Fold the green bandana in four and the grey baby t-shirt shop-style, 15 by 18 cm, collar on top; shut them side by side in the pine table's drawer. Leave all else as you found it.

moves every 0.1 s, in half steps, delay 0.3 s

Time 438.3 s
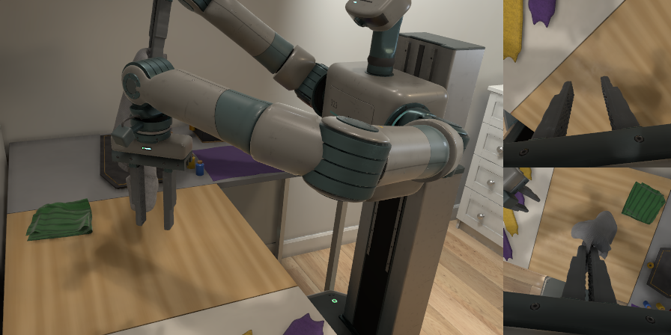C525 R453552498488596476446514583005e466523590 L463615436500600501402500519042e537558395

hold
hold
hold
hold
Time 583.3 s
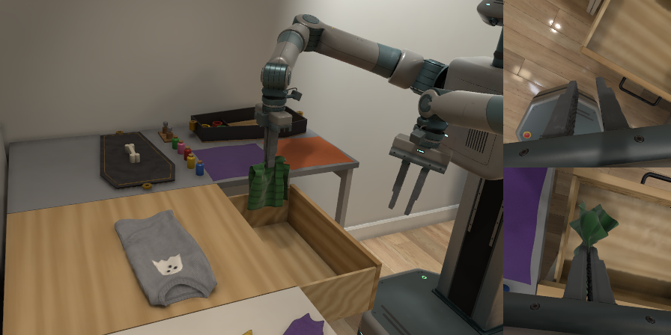C525 R521646568500600500547500412003e549559646 L598635496486599496416490553028e651555425

R501534503500506500500 L497490470497514495500
hold
hold
hold
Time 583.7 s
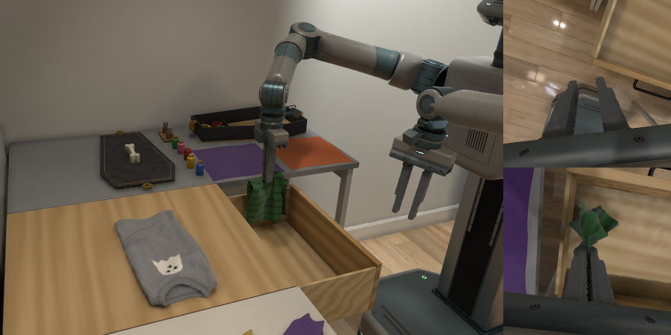C525 R521657569500600500541500409003e547564646 L597632486491600497424495564028e656556422

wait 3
L501500503
hold
hold
R499504504
R498508506
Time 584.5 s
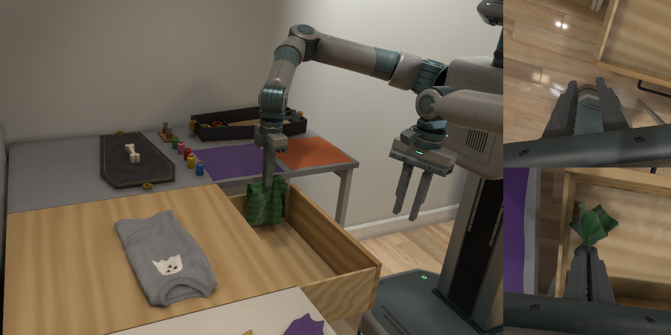C525 R521659569500600500541500409003e547564646 L597632485492600497425496566028e656556422

R497518508
R497526508e497512495
R499532502501500503500
R503532497505500504500
R506530489507500504500
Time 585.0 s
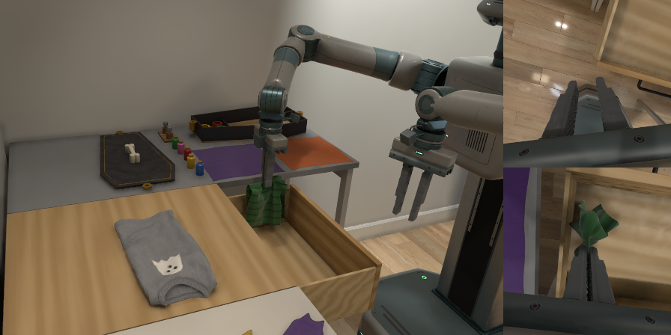C525 R521661570500600500541500409003e547566646 L597632485492600497425496566028e656556422

R509530486509500505500
R508528484509500505500
R510526482511500506500
R510524482511500506500
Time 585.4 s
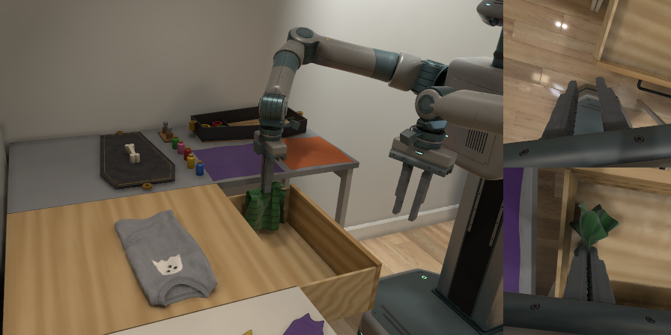C525 R521666569499600503541503409003e546567642 L597632485492600497425496566028e656556422

R511524480511502506500
R511524480509502505500
R511524478509500505500
R511524478511500506500
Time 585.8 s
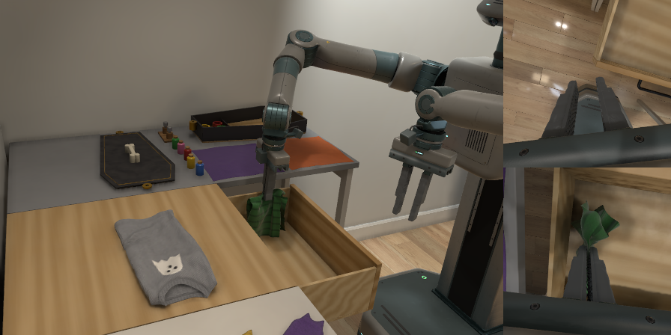C525 R522670566496600509540510409003e545568635 L597632485492600497425496566028e656556422

R511522478511500506500
R511522478511500506500
R511522478511500506500
R511524478511500506500
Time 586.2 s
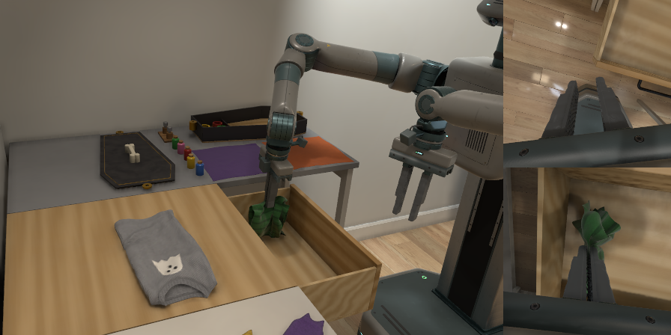C525 R524675563493599514540516410003e545570627 L597632485492600497425496566028e656556422

R511522478513500506500
R511522478513500506500
R511520478513500506500
R510518482
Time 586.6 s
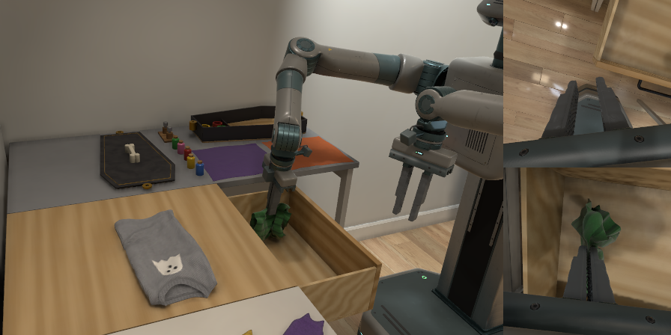C525 R525679559491598520539522411003e545572618 L597632485492600497425496566028e656556422

R509514486508500503500
hold
hold
hold
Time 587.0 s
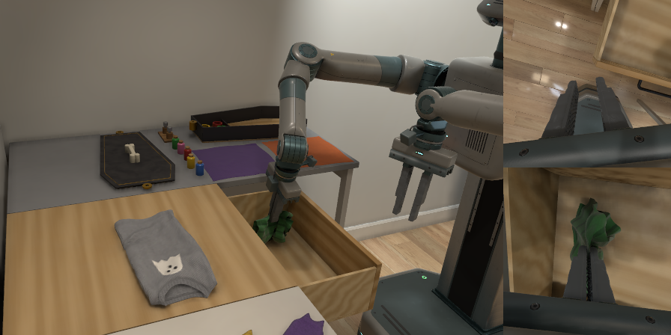C525 R527682555488596527538529412003e546574610 L597632485492600497425496566028e656556422

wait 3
R503502499501500503500
R504506495505500504500
R506510489509500505500
R507514485511500506500
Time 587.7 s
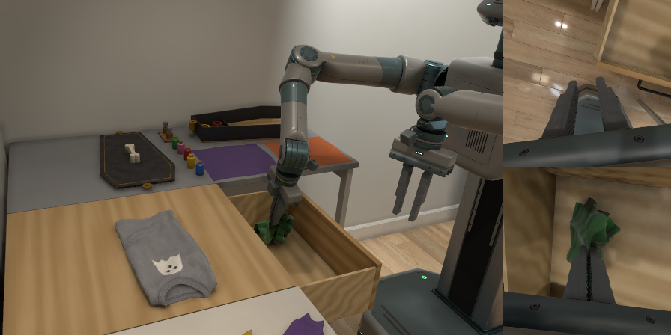C525 R527683555488595528538530413003e546575609 L597632485492600497425496566028e656556422

R509516484511500506500
R512518483513500506500
R510518482513500506500
R510518482513500506500
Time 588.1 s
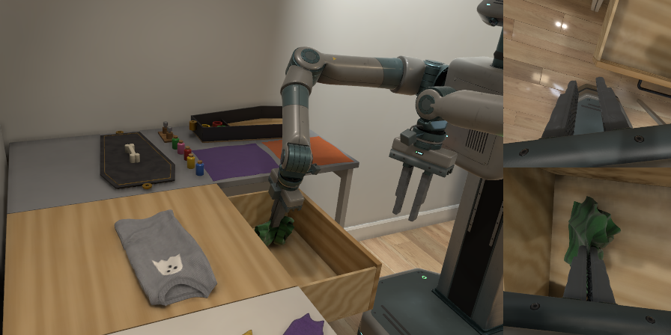C525 R528685553485593533538536415003e547577603 L597632485492600497425496566028e656556422

R510518482513500506500
R510520482513500506500
R510520482513500506500e516540451
R508518482513500506500e517548455
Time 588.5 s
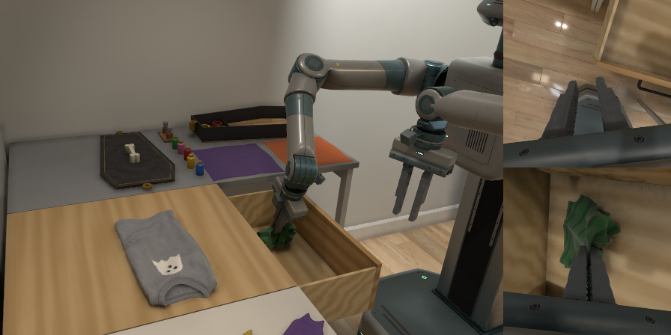C525 R530688550482590539536543417003e549580594 L597632485492600497425496566028e656556422

R509518484513500506500
R509518484513500506500
R509520484513500506500
R509520484513498506500
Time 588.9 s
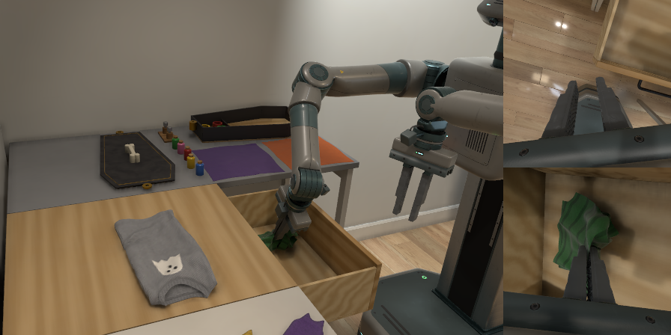C525 R531691547480587545535549420003e552586587 L597632485492600497425496566028e656556422

R508520484513498506500
R509518484513498506500
R508514484511500506500
R508510488509500505500e521538469
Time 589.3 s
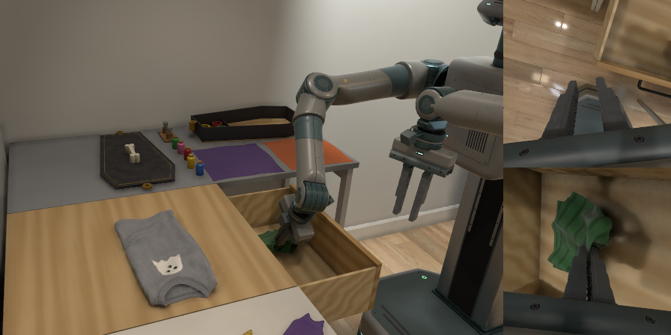C525 R532695544477582552533557425003e555591579 L597632485492600497425496566028e656556422

R506506494
R503502499
hold
hold
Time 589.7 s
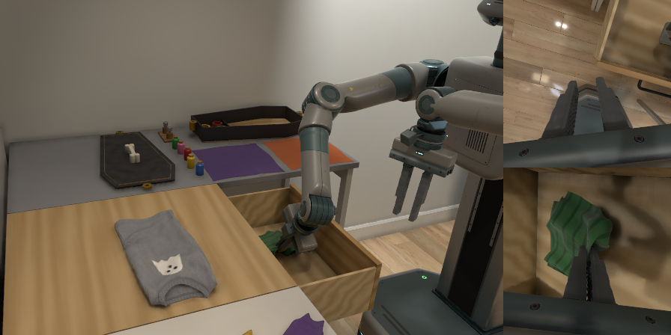C525 R533697541475579556532561428003e559596574 L597632485492600497425496566028e656556422

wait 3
R499500502
hold
hold
R501498503
hold
